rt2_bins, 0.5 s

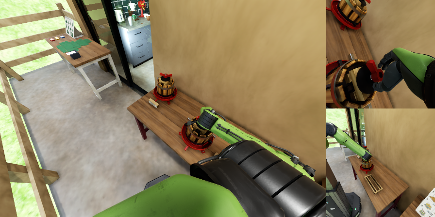R 346 -410 277, -11 -33 -94, 84 -54 9, 48, tips 15 15 124, 23 78 125, 7 79 126, -10 40 66. Base. Head -23 53. Camera 119 -29 859, 56 -24 -80, -39 -92 0

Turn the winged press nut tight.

0 129 129 163 116 124 124 127 128 128 128 128 128 128 128 128 128 128 128 128 128 128 128 128 128
